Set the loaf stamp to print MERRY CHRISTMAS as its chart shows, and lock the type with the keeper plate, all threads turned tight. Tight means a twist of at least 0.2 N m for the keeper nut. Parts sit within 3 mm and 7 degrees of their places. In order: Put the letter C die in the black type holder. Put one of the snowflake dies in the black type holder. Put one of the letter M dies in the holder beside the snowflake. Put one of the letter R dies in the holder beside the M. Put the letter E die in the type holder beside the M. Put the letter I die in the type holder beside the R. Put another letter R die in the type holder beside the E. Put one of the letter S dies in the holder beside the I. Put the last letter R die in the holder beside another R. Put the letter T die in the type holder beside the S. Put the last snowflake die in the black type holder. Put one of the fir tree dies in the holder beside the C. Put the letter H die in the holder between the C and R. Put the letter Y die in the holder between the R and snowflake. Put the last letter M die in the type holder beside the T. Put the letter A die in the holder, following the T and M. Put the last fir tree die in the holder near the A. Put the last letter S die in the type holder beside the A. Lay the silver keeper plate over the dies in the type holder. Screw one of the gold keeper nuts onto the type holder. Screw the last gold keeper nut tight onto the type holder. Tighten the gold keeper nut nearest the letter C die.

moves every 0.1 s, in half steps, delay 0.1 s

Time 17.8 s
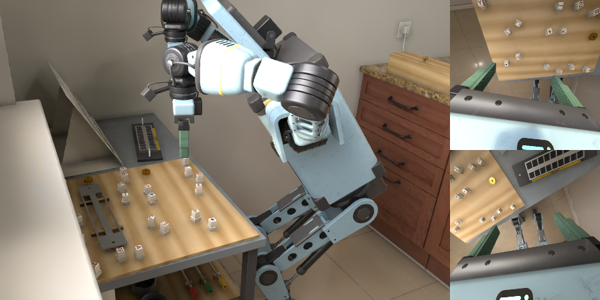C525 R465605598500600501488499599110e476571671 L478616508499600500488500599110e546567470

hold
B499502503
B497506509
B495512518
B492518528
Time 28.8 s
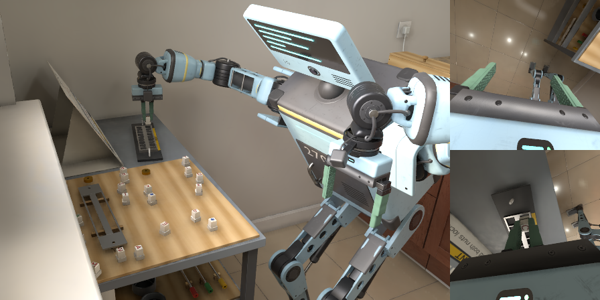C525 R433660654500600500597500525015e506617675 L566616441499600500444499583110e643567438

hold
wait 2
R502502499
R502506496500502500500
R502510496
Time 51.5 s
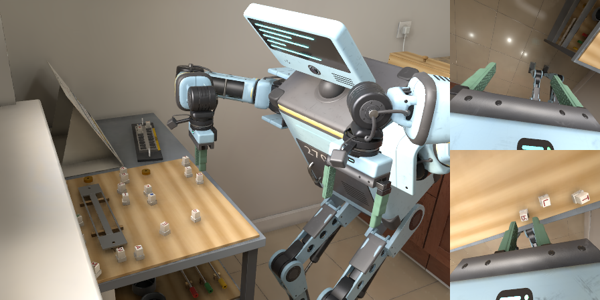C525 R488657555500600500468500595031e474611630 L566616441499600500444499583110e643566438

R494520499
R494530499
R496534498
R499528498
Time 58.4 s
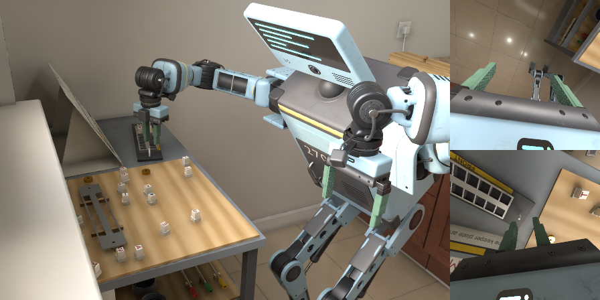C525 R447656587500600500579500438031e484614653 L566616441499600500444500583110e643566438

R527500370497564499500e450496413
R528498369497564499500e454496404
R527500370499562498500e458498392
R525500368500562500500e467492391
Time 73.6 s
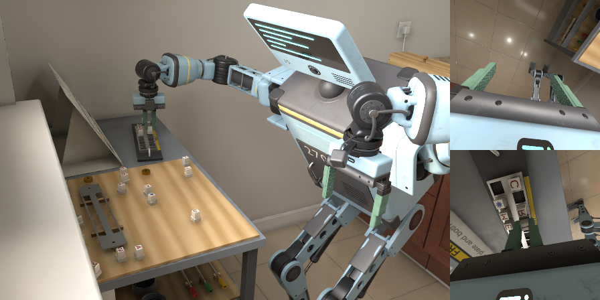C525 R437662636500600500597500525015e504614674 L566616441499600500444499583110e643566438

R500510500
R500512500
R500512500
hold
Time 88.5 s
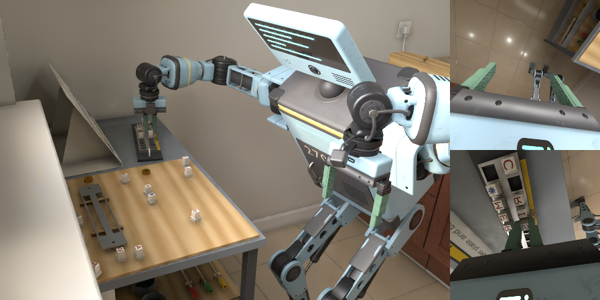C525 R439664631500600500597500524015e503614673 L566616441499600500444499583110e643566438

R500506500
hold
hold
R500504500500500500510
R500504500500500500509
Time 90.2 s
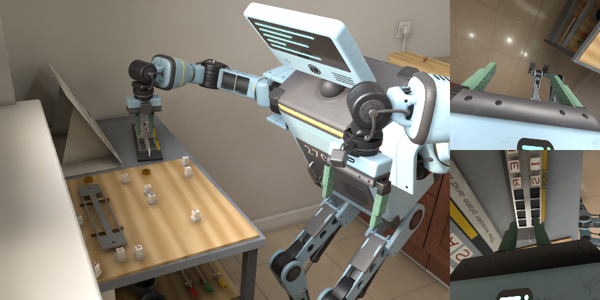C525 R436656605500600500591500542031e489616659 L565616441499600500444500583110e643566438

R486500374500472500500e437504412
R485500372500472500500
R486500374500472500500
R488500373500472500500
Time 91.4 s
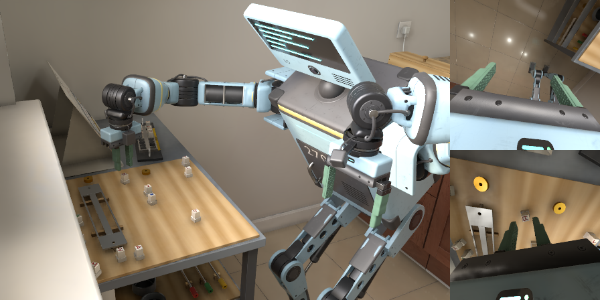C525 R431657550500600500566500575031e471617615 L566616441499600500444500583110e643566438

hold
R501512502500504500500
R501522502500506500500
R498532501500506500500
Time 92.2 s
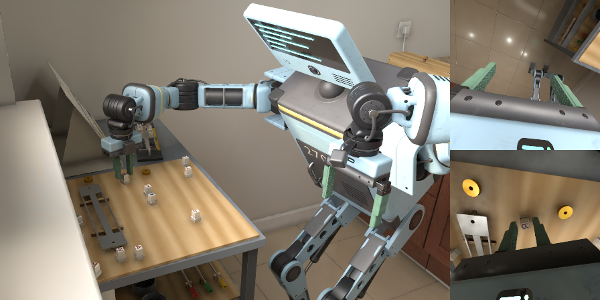C525 R431665551500600500568500573027e471620616 L566616441499600500444499583110e643566438

hold
hold
hold
R500490500
R501478502
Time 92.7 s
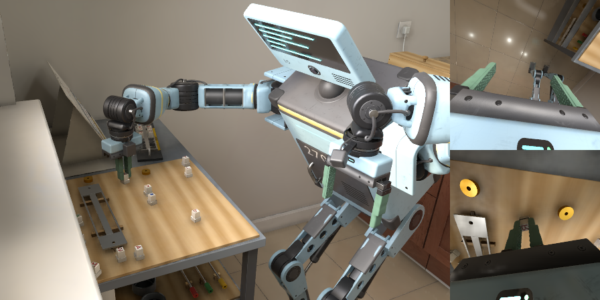C525 R431665551500600500568500573015e471620616 L566616441499600500444499583110e643566438

R502460506500502500500
R501446516500504500500
R500454545500510500500
R502476574500516500500
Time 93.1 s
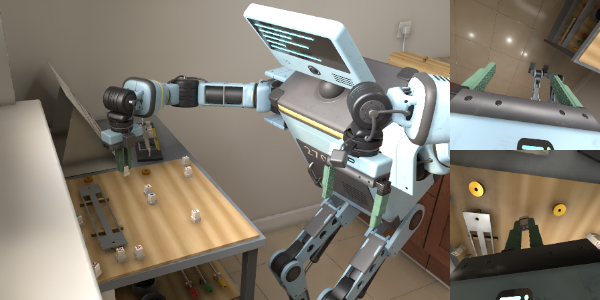C525 R431656553500600500570501571015e471617620 L566616440499600500444499583110e643566438

R503492602499522498500
R502498619499526498500
R502500627502528499500e536494598
R504500625502528499500e542490592
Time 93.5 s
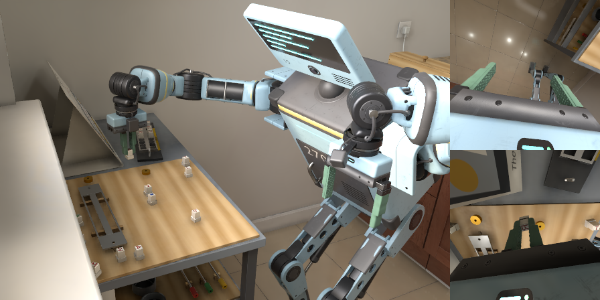C525 R431654577500600500581500558015e477616640 L565616441499600500444499583110e643567438

R504500625500530500500
R504500625500530500500
R502502624502528499500
R503502617502526499500
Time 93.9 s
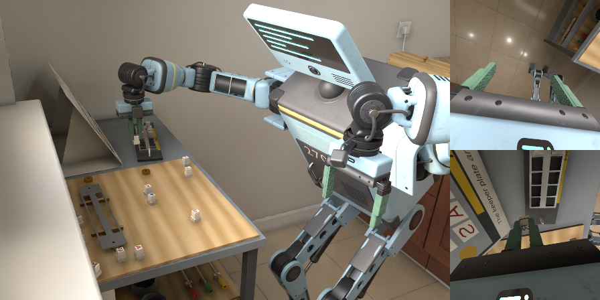C525 R432654604500600500592500539015e488616658 L566616441499600500444499583110e643567438

R502508593500520500500
R501516566500514500500
R501524535500508500500
R499530513
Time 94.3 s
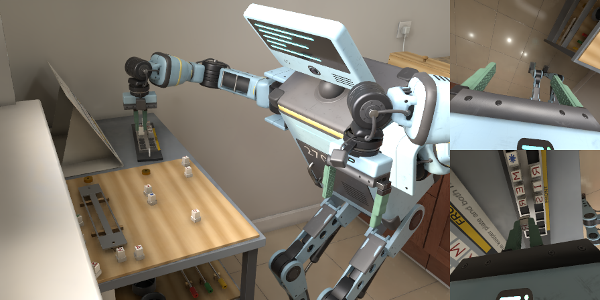C525 R432657622500600500597500525015e495615666 L566616441499600500444499583110e643567438

R498526501
R500516500
hold
hold
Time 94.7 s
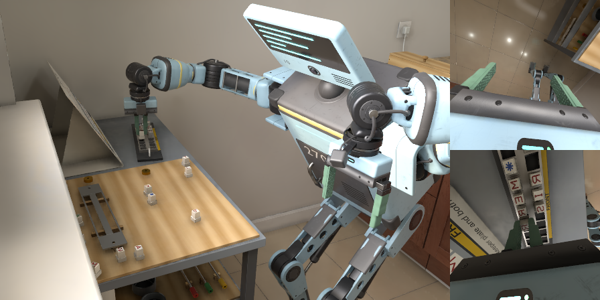C525 R432661623500600500597500525015e495616666 L566616441499600500444499583110e643566438

hold
R500502500
R499506498500502500500
R499508498
R500510500
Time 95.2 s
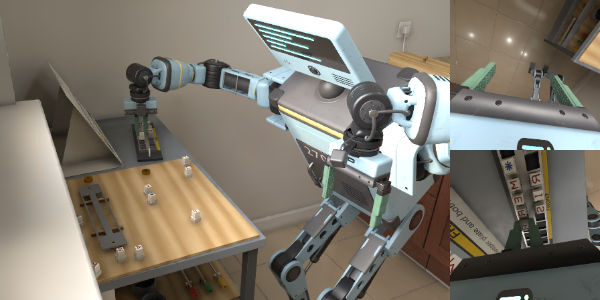C525 R432662623500600500597500524015e495616666 L566616441499600500444499583110e643566438

R500512500
R500512500
R500510500
R500508500
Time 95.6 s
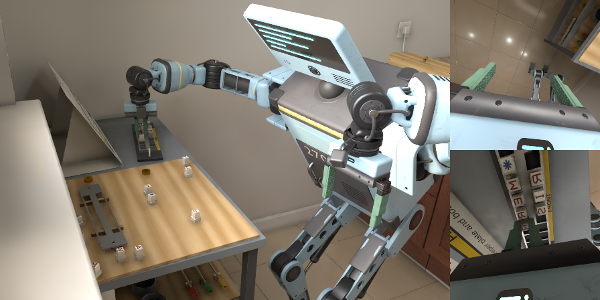C525 R432665623500600500597500524015e496616667 L566616441499600500444499583110e643566438

hold
hold
R500502500500500500510
R500502500500500500509
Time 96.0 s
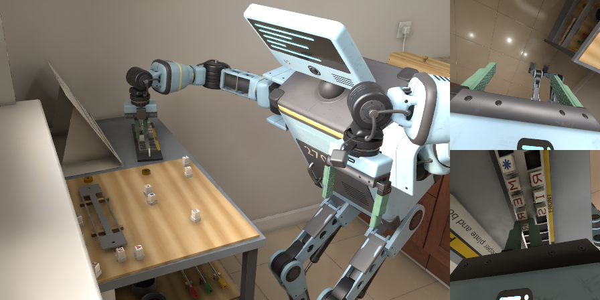C525 R432665623500600500597500524017e496616667 L566616441499600500444499583110e643566438

hold
hold
R500496500
R500488500
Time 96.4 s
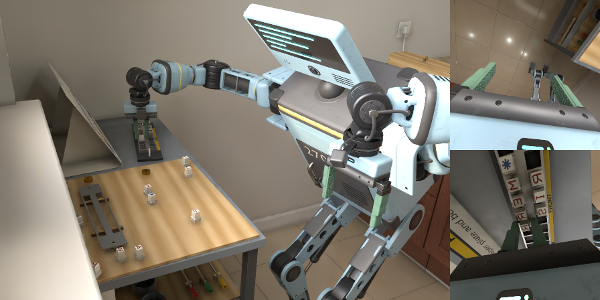C525 R432665623500600500597500524024e496616667 L566616441499600500444499583110e643566438

R502476499
R506460494500504500500
R515456483500512500507
R532470468500526500500
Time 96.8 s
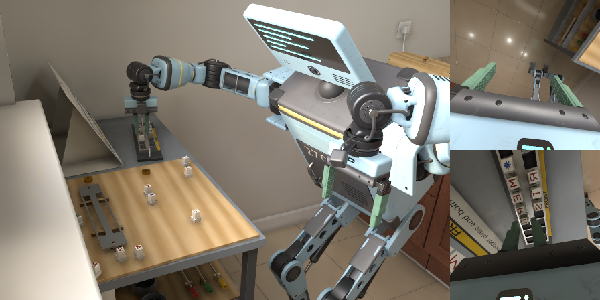C525 R433658621500600500598500520024e495615666 L566616441499600500444499583110e643566438

R547488454499538498500
R559496444499546498500
R564500441500552500500
R566500437499554498500
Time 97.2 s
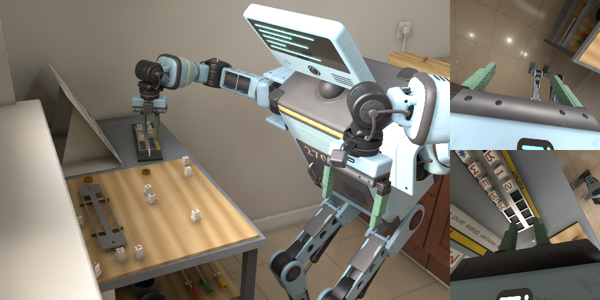C525 R445656610499600500599501487031e496615667 L566616441499600500444500583110e643566438

R567500434499554498500
R567502434499554498500e485496488
R567502434499554498500e482496483
R567500434499554498500e477500474
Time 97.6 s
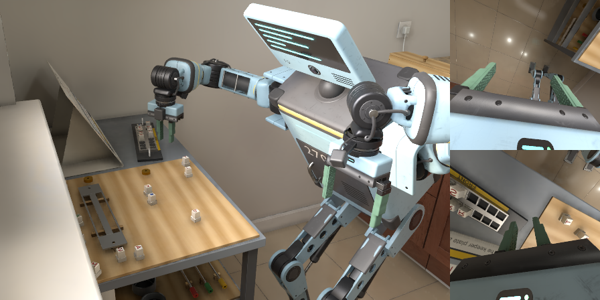C525 R460656596499600500586501449031e493615664 L566616441499600500444500583110e643566438

R563502439499552498500e475504471
R556504446499546498500e476502473
R546506457499536498500
R528504473499522498500
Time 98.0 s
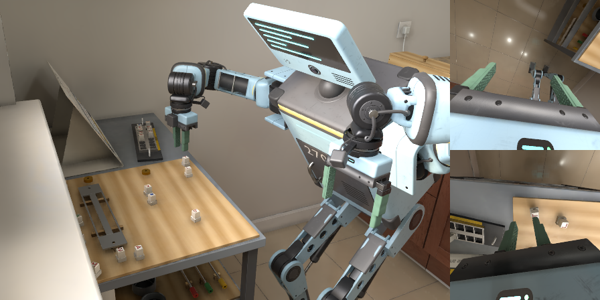C525 R473657584500600500564500423031e488616659 L566617441499600500444500583110e643566438

R513502487500510500500
R504500495500504500500
hold
hold
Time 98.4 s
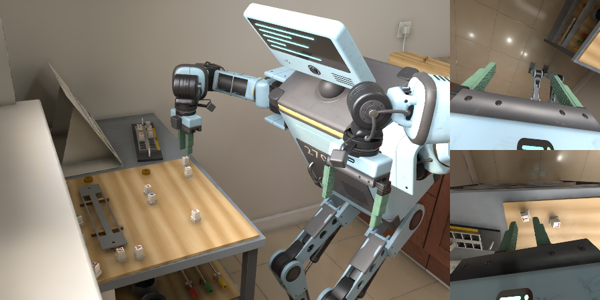C525 R475657582500600500560500420031e487616657 L566616441499600500444499583110e643566438

R502510499500498500500
R503522498500496500500
R502532499500494500500
R500534500
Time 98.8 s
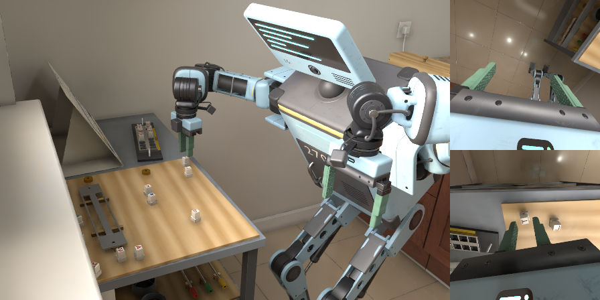C525 R475661582500600500562500422031e488617658 L566616441499600500444499583110e643566438

R500528500
R500518500500500500469
R500510500
hold
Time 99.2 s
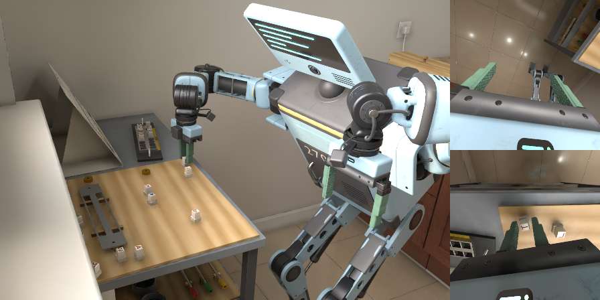C525 R475665582500600500562500422015e488618658 L566616441499600500444499583110e643566438

hold
R500498500
R502490499
R500478500
R498460504500498500500
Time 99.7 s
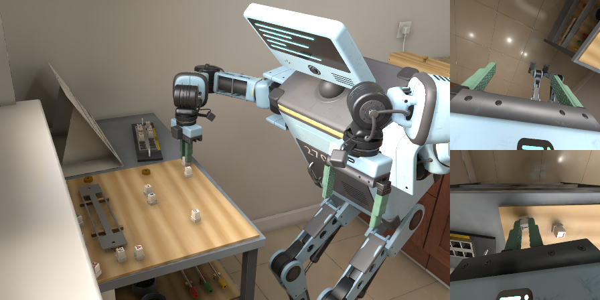C525 R475664582500600500562500422015e488617658 L566616441499600500444499583110e643566438

R492448510500492500500
R479456527500480500500
R465476546500466500500
R451490561500454500500
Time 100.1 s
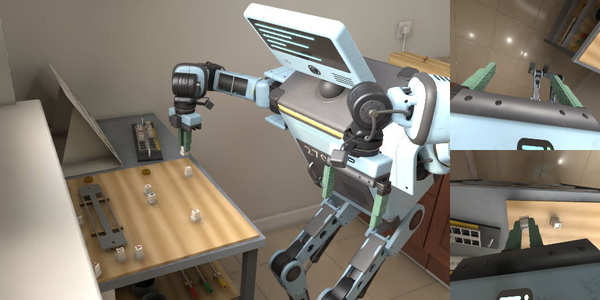C525 R472655586500600500571500429015e490615661 L566616440499600500444499583110e643566438

R443498571500446500500
R441500575501442502500
R439500576501442502500
R439500576501442502500
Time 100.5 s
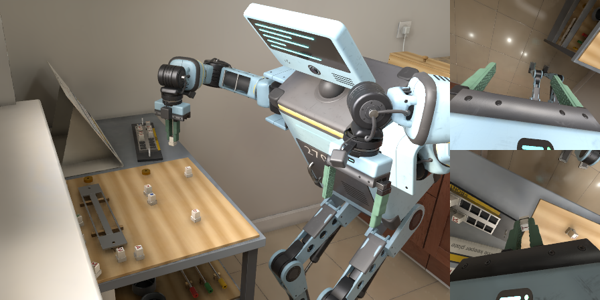C525 R459654601500600500593500463015e497614668 L566616441499600500444499583110e643566438

R439500576501442502500
R441500575501442502500
R445502570501446502500
R455508557501456502500
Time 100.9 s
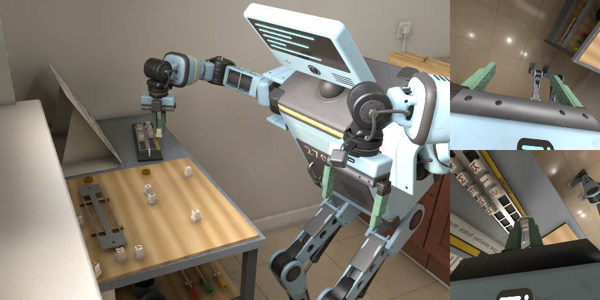C525 R446654618500600499600500505015e501614671 L566616441499600500444499583110e643566438

R468516539501468502500
R482524521503482501500
R494530506
R500524500500498500500
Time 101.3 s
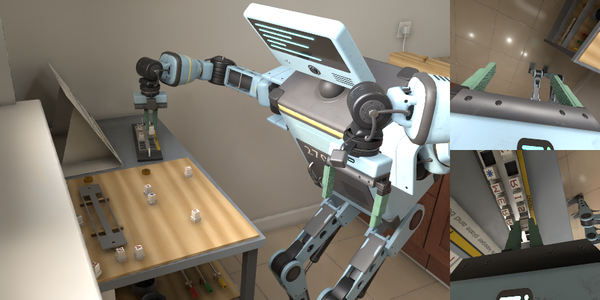C525 R440658625500600500597500525015e501614671 L566616441499600500444499583110e643566438

R500514500
R500506500
hold
R500500500
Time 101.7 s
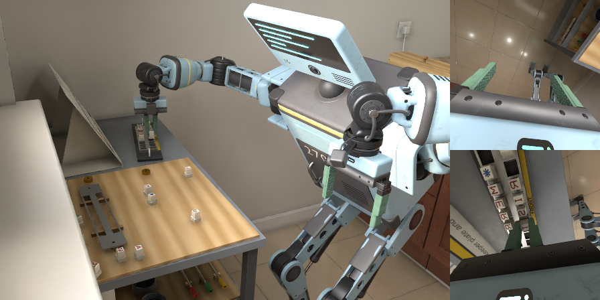C525 R440661625500600500597500525015e501614672 L566616441499600500444499583110e643566438

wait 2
R499504498
R499508498500502500500
R499510498
R500510500
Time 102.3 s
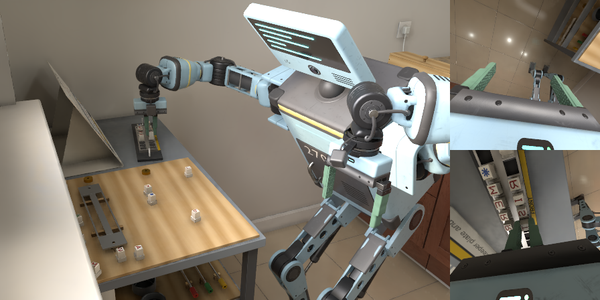C525 R440663625500600500597500524015e501614672 L566616441499600500444499583110e643566438

R500512500
R500514500
R500510500
hold
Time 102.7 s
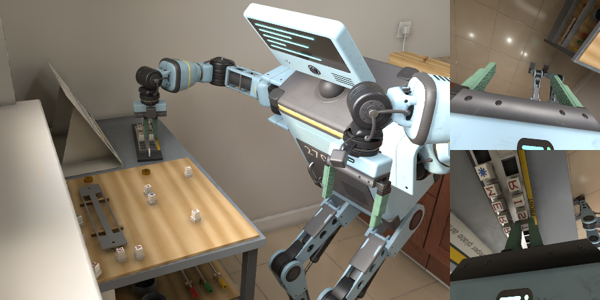C525 R440665625500600500597500524015e501615672 L566616441499600500444499583110e643566438

hold
R502502499500500500510
R502502499500500500509
R500502500
hold
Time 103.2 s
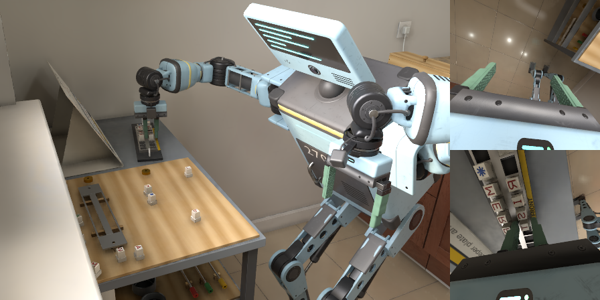C525 R440665625500600500597500524024e502614672 L566616441499600500444499583110e643566438

R500494500
R500486500
R500472496
R501458487500504500500
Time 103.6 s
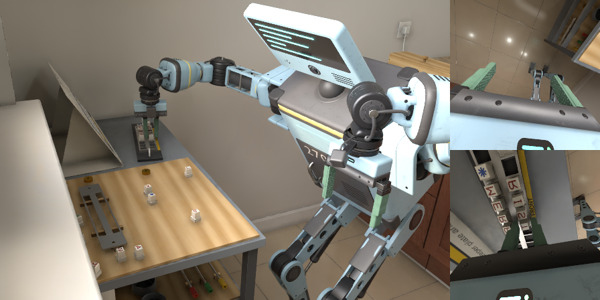C525 R440663625500600500597500524024e501614672 L566616441499600500444499583110e643566438

R506458468500510500507
R510474437499518498500
R512490410499526498500e459504465
R514498392500532500500e451504453
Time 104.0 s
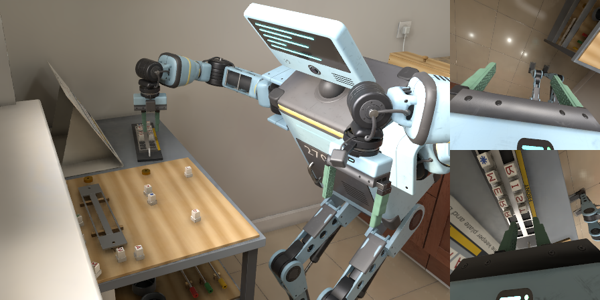C525 R442656615500600499599500514031e495615666 L566616441499600500444500583110e643566438

R518500382500536500500e448506443
R519500379500538500500e443504432
R516500379500536500500
R517498378499536498500
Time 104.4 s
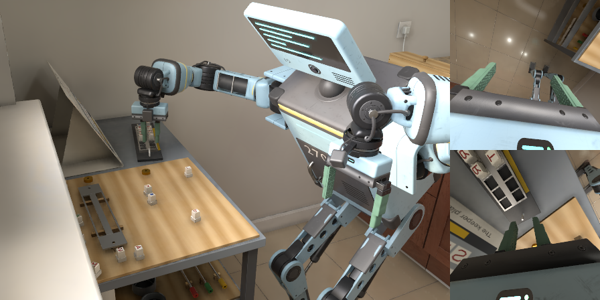C525 R445656589500600500599500488031e484616652 L566617441499600500444500583110e643567438

R517500378499536498500
R519500379500536500500
R517500381498538501500
R519500379498538501500
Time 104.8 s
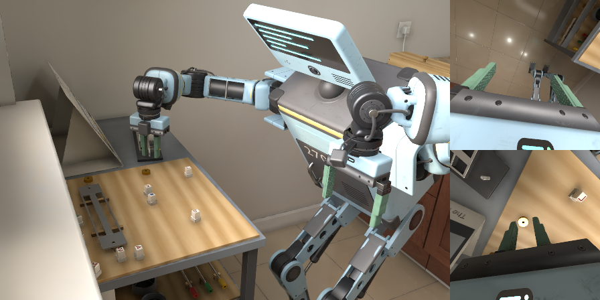C525 R450656563500600501592500461031e474617631 L566616441499600500444500583110e643566438

R519500379499536498500
R517500381499536498500
R517502388498534501500e491494397
R515504400498530501500e498490407
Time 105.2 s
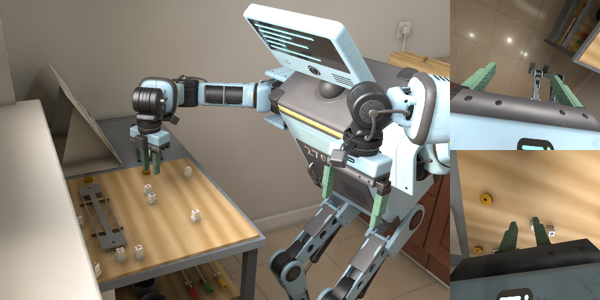C525 R454656537501600500578500437031e470617608 L566616441499600500444500583110e643566438

R510504425500522500500
R507504458500512500500
R503502482498506501500
hold
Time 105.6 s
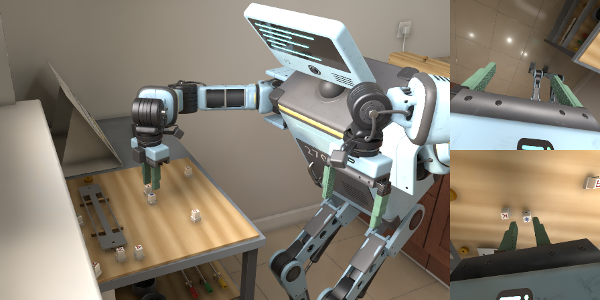C525 R456657523500600500568500427031e471616597 L566617440499600500444500583110e643566438

hold
hold
R500512500500502500500
R501522502500504500500
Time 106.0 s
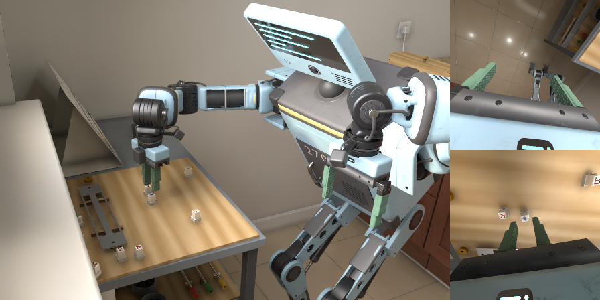C525 R456657523500600500567500426031e471617597 L566616441499600500444499583110e643566438

R501532502500504500500
R500536500
R500530500
R500518500500500500469
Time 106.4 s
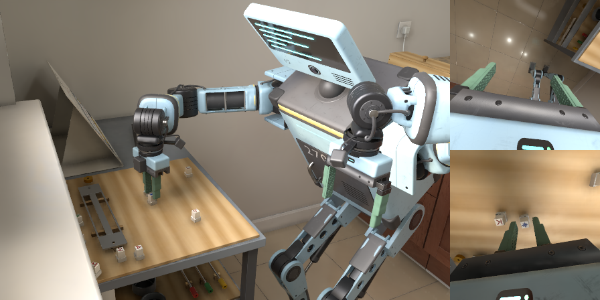C525 R456664523500600500566500425031e471620598 L566616441499600500444499583110e643566438

R500510500
hold
hold
R500500500
R500492500
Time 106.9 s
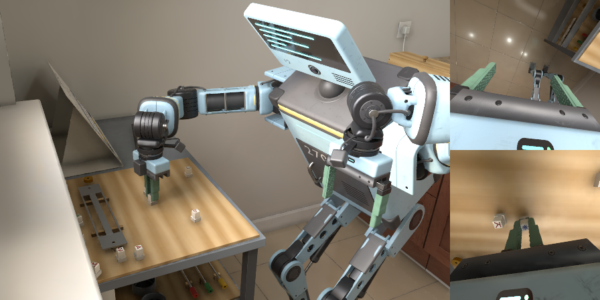C525 R456665523500600500566500425015e471621598 L566616441499600500444499583110e643566438

R500478500
R499458506500498500500
R496446517500494500500
R489454547500484500500
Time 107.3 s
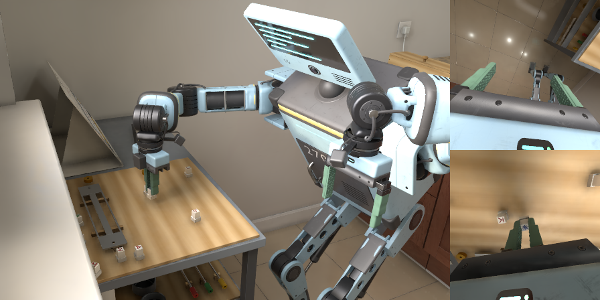C525 R455657524500600500567500426015e471617599 L566616440499600500444499583110e643566438

R483476577500474500500
R476490605500464500500
R471498622500456500500
R469500631500454500500
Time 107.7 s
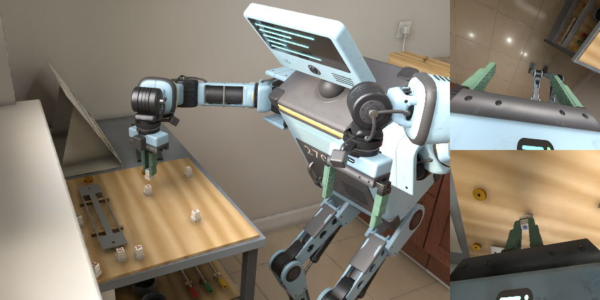C525 R450654546500600499584500446015e471617618 L566616441499600500444499583110e643566438

R472500631502454499500
R472500631503452501500
R469500631501452502500e540490600
R469500631500454500500
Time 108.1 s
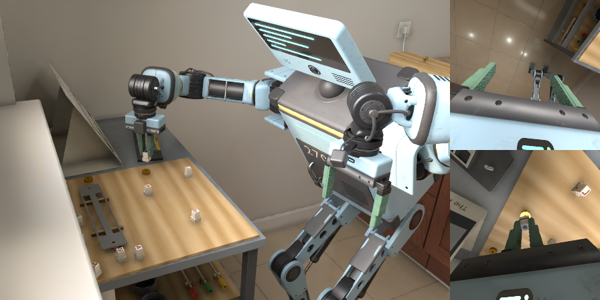C525 R444654575500600500598500479015e478616642 L566616441499600500444499583110e643566438

R471500630500454500500
R471500627503454501500
R473502621503456501500
R478508597500464500500
